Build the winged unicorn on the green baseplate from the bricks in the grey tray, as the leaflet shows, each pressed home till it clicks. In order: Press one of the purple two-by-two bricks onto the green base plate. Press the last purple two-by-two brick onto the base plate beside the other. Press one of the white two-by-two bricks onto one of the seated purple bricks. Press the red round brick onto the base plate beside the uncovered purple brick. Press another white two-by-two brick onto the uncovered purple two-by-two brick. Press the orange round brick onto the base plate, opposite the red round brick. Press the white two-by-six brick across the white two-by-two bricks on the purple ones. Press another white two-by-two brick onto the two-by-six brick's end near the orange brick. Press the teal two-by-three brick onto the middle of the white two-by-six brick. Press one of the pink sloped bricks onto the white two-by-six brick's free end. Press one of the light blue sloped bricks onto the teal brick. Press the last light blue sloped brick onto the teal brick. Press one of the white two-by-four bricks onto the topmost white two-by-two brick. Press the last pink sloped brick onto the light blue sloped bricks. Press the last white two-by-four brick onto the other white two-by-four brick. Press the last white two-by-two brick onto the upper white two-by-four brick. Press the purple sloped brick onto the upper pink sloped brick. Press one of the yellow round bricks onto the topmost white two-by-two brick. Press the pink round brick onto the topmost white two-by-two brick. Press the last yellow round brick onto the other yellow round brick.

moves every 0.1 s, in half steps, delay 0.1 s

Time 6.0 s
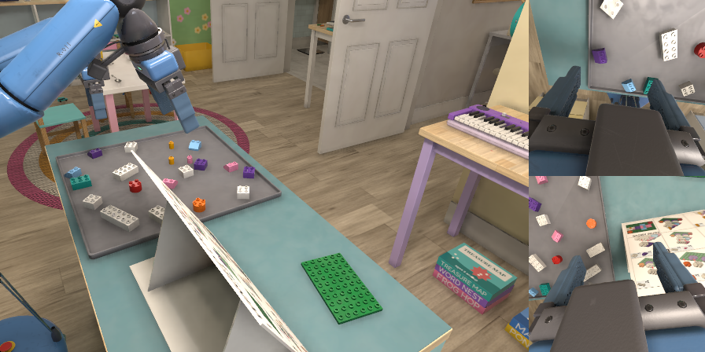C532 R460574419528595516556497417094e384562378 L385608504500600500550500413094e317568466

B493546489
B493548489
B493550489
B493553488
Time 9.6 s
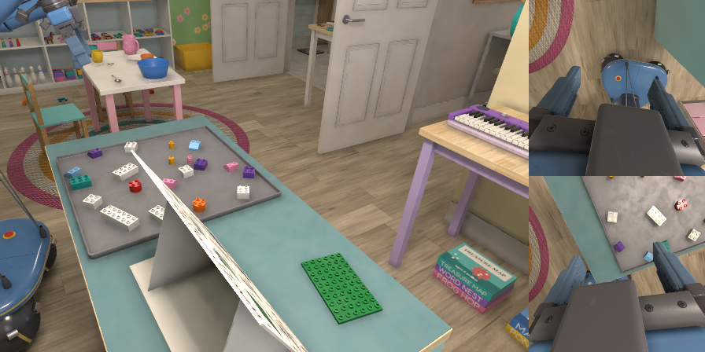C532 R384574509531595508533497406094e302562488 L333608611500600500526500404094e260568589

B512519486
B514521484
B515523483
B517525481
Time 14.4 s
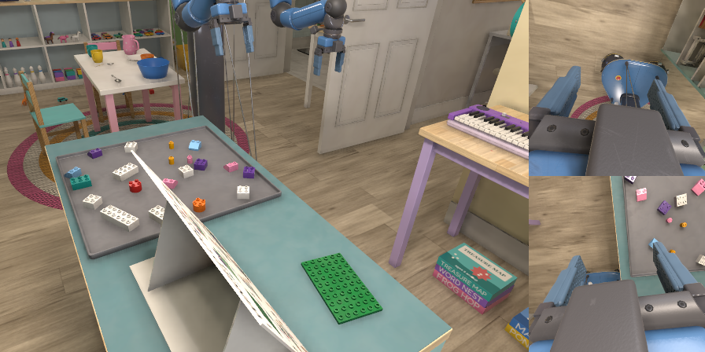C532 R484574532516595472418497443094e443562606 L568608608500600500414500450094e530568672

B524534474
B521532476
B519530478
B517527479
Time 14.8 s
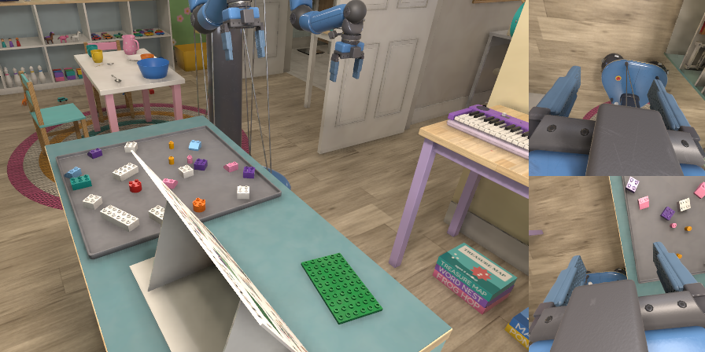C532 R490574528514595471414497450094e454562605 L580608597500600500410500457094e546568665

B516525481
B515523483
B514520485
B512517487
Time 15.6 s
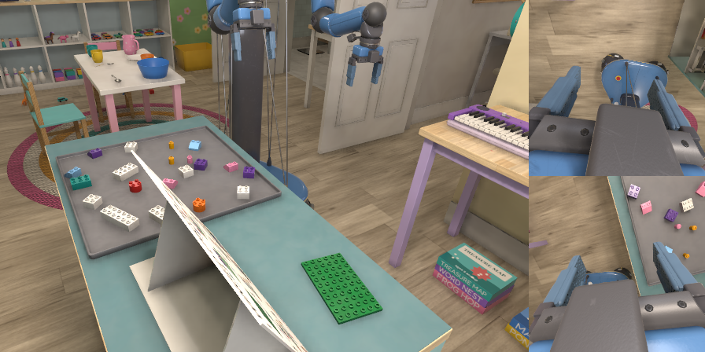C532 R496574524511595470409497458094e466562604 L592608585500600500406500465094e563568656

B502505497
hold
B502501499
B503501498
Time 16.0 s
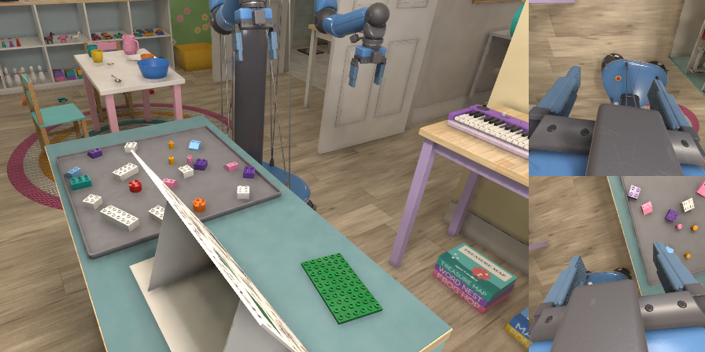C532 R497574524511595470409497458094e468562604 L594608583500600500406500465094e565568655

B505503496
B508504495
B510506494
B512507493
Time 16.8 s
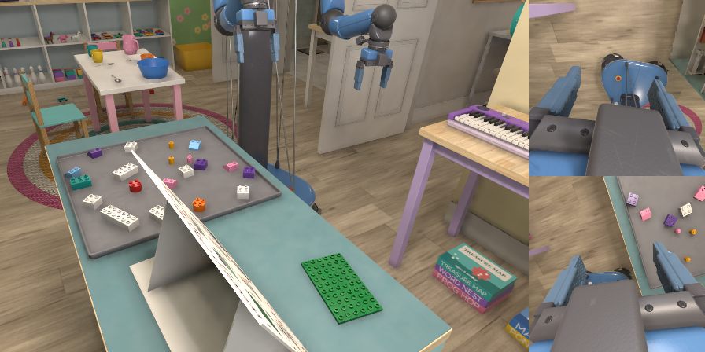C532 R498574517510595469407497462094e473562598 L597608573500600500405500469094e572568645

B522512486
B524513485
B525514485
B526514484
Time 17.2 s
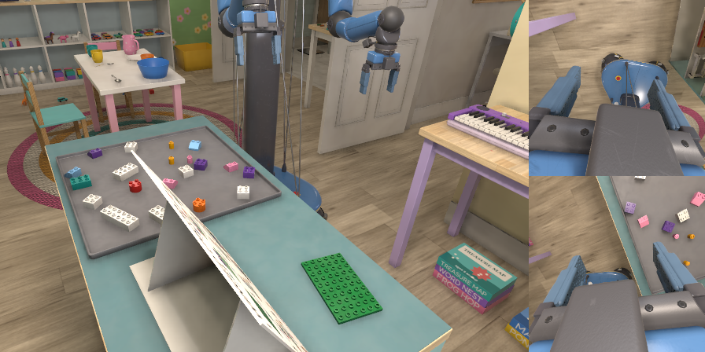C532 R499574510509595469406497466094e478562591 L601608561500600500404500474094e579568634

B528515482
B530515481
B531516480
B532517480
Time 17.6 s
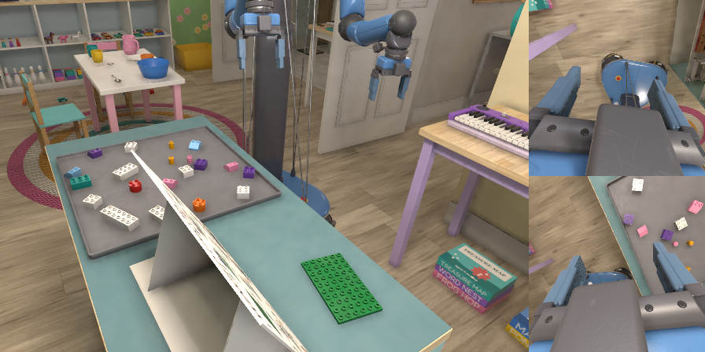C532 R501574500507595468404497472094e484562583 L604608546500600500402500479094e587568619

B533518479
B534518479
B535519478
B536519477
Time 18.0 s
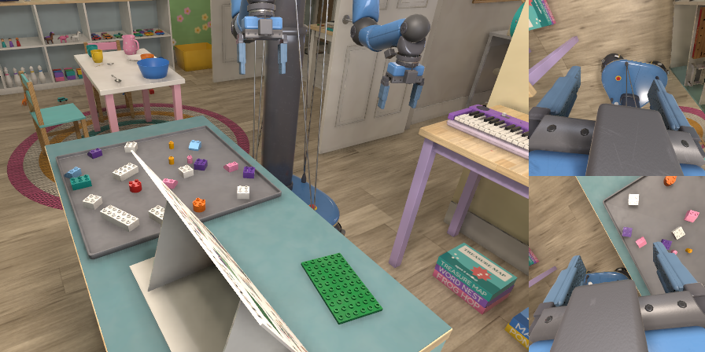C532 R501574489505595468402497478094e490562572 L608608527500600500401500485094e596568602

B536519477
B537519477
B537520476
B538520476
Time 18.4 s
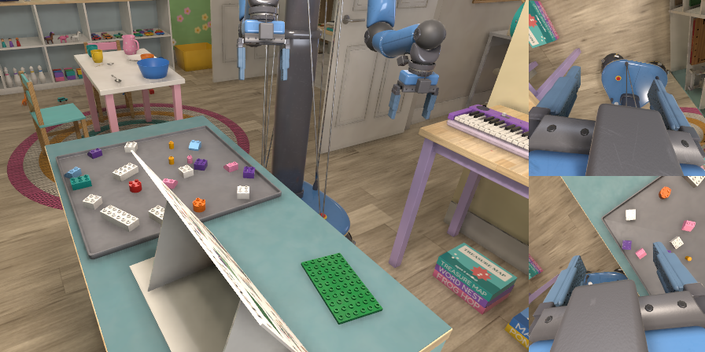C532 R501574476502595468401497485094e496562560 L610608507500600500400500493094e603568582

B538520476
B538520476
B538520476
B538520477
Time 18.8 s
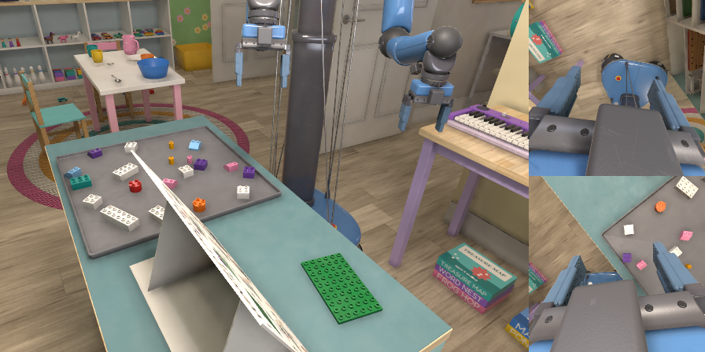C532 R500574465500595467400497492094e500562551 L611608489500600500400500499094e608568566

B537520477
B537520477
B536519477
B536519477
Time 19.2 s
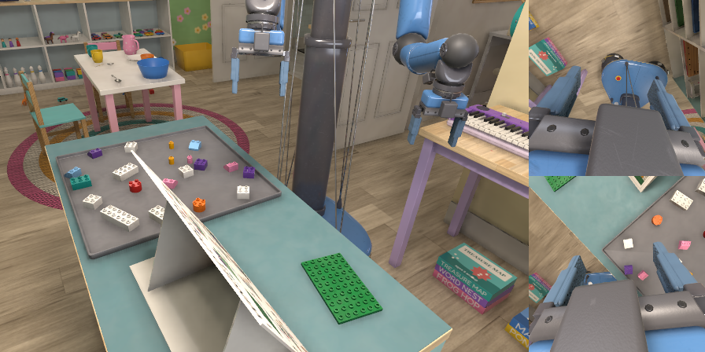C532 R498574451498595468400497500094e505562535 L611608465500600500400500507094e615568541

B535518478
B534518479
B532517479
B531517480
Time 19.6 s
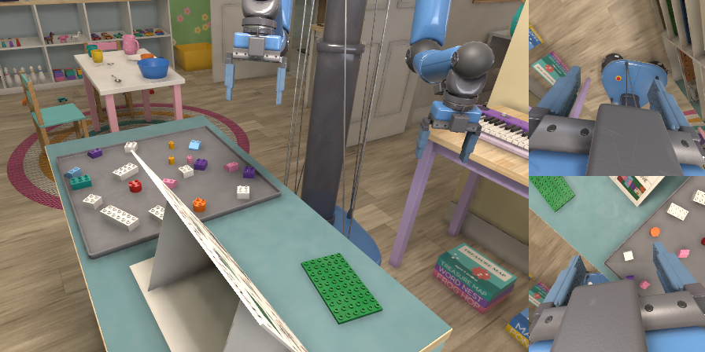C532 R496574439495595468400497507094e508562523 L609608446500600500401500514094e618568521

B530516481
B529516482
B528515482
B526514484
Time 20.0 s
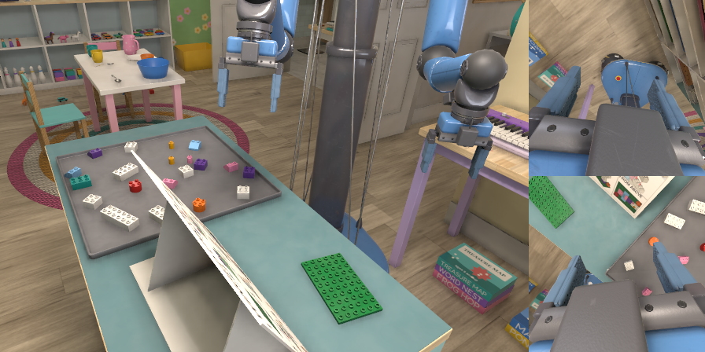C532 R493574430493595468401497513094e510562513 L606608430500600500402500520094e620568505

B524513485
B523512486
B521511486
B519510488
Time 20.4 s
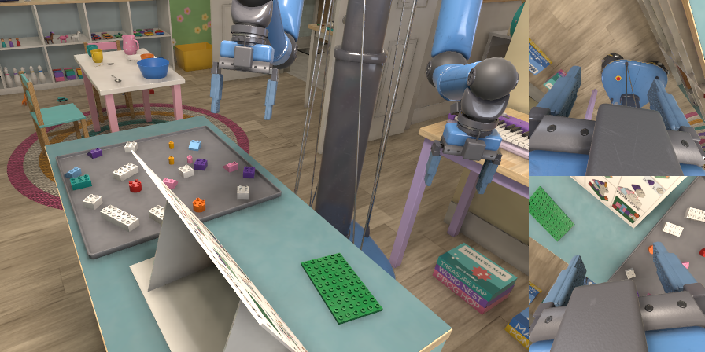C532 R490574422492595469402497517094e511562505 L603608417500600500403500525094e620568491

B517509489
B515508491
B512507492
B510506493
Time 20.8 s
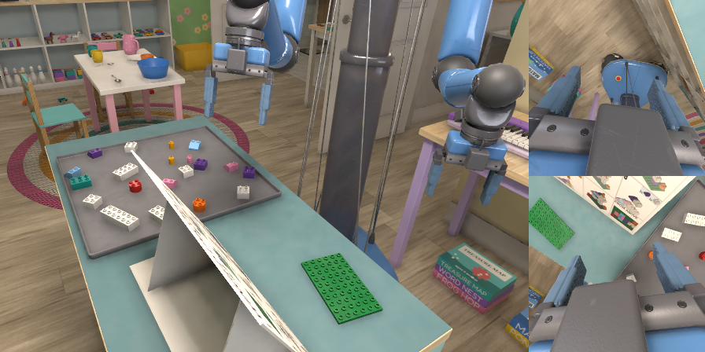C532 R488574417491595469402497520094e512562500 L601608409500600500404500527094e620568484

B509505494
B507504496
B505503497
hold
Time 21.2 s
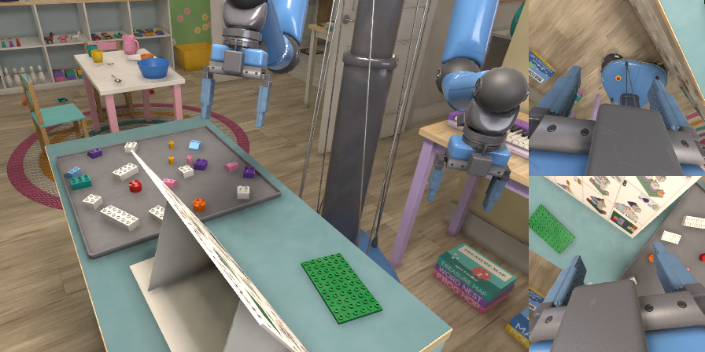C532 R487574415490595469402497522094e512562497 L600608404500600500404500529094e620568479

hold
hold
hold
hold
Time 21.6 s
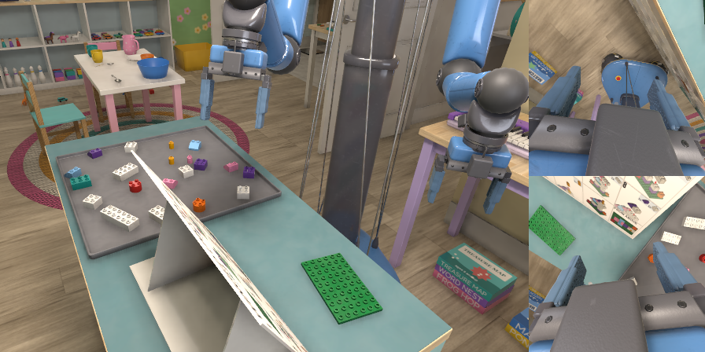C532 R487574415490595469402497522094e512562496 L600608404500600500404500529094e620568478

hold
hold
E493501
E474504
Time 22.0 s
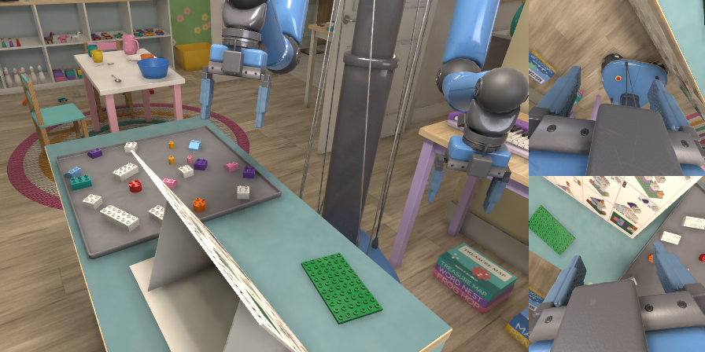C532 R487574414490595469403497522094e512562497 L600608403500600500404500529094e620568478

E445509
E413514
E385518
E364521
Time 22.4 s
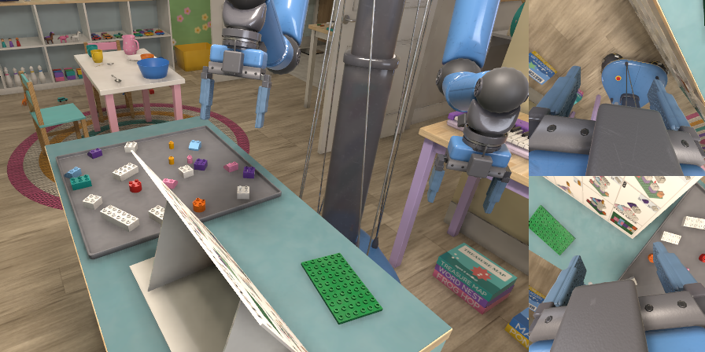C532 R487574415490595469403497522094e512562496 L600608404500600500404500529094e620568478

E352523
E349523
E357522
E375519
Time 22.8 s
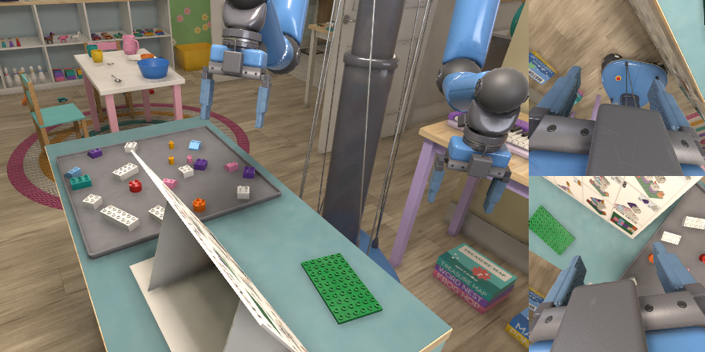C532 R487574414490595469403497522094e512562496 L600608404500600500404500529094e620568478

E402515
E435510
hold
hold
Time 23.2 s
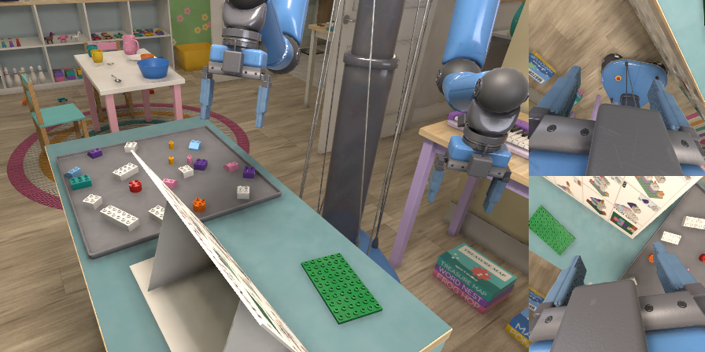C532 R487574414490595469403497522094e512562496 L600608404500600500404500529094e620568478

hold
hold
hold
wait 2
R489510509503494501460
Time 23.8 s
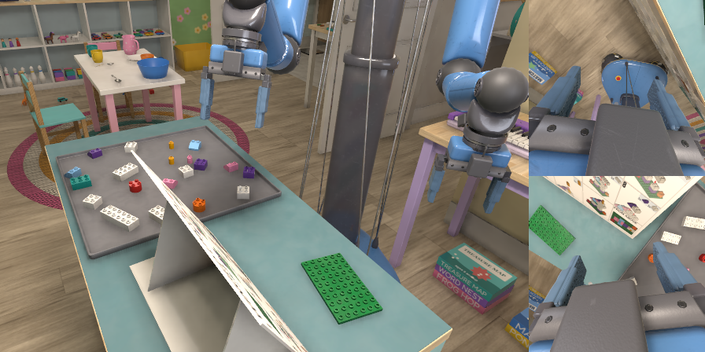C532 R487574414490595469403497522094e512562496 L600608404500600500404500529094e620568478

R473522519506486504460
R461534531511478506460
R452542541513470505500
R449546549513468505460
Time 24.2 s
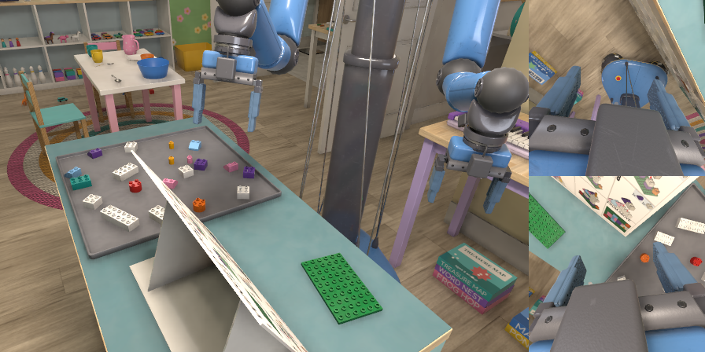C532 R480580420491596474401493509081e510564500 L600608404500600500404500529094e620568478

R450548553513466505473
R455550553512466504500
R458550556512466504500
R459548558512466502500
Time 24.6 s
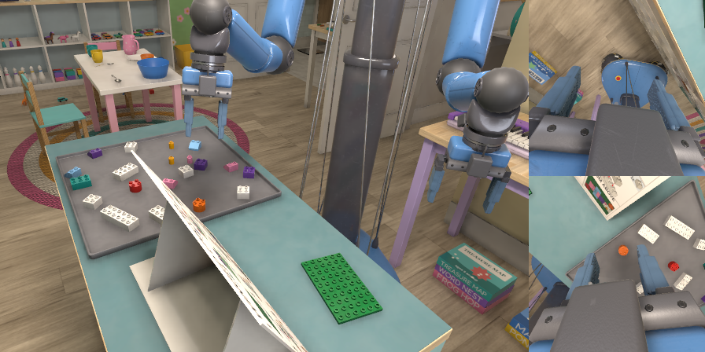C532 R470591431495598481402491482049e508566507 L600608404500600500404500529094e620568478

R462548561511464500500
R465548562510464498500
R470548564508464499500
R474546564507464497500
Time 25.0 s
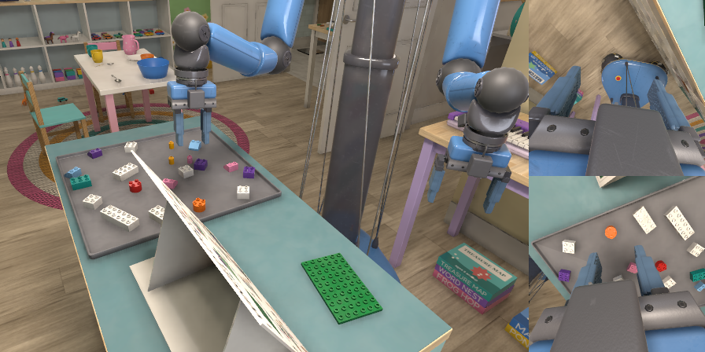C532 R461602445500599488411494455047e508568514 L600608404500600500404500529094e620568478

R478546567507464495500
R482546568505464496500
R486546566504464494500
R490544567503464492500
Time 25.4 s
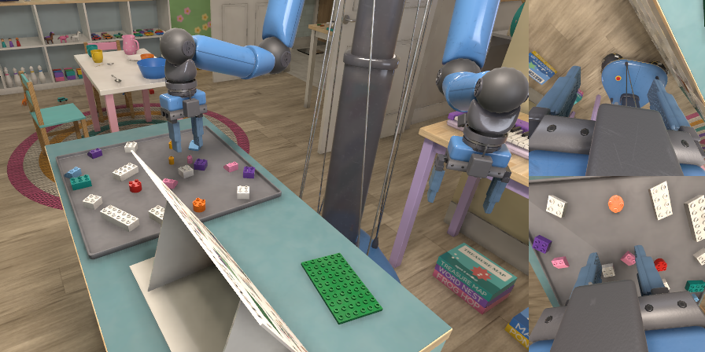C532 R457612460506600493427499432047e509569520 L600608404500600500404500529094e620568478

R493544568501464493500
R497544568499464492500
R501542566496464491500
R507542566496464491500
